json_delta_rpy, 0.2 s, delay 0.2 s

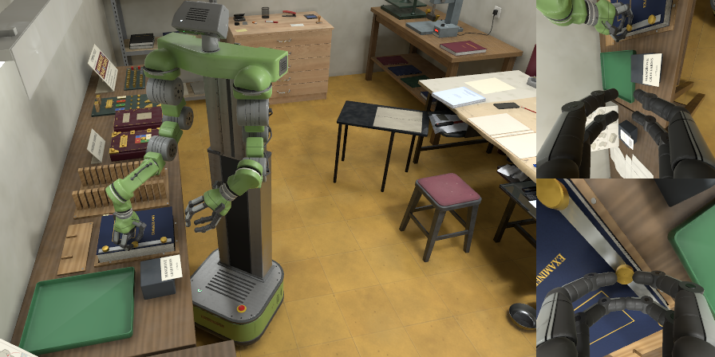R 478 -135 48, 1 -5 -100, 100 6 1, 18, tips 18 -18 131, 18 17 132, -18 5 128, -18 -6 127. L 471 185 278, 46 -59 -67, -41 52 -75, 20, tips 18 18 147, 18 -18 146, -18 -18 146, -18 18 147. Base. Camera 1285 895 1208, -72 -38 -58, -46 89 -1

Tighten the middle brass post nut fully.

{"right": {"position": {"x": -5.5, "y": 4.7, "z": -0.1}, "rotation": {"roll": 0.1, "pitch": -0.1, "yaw": -24.0}, "grip": 0.03}}
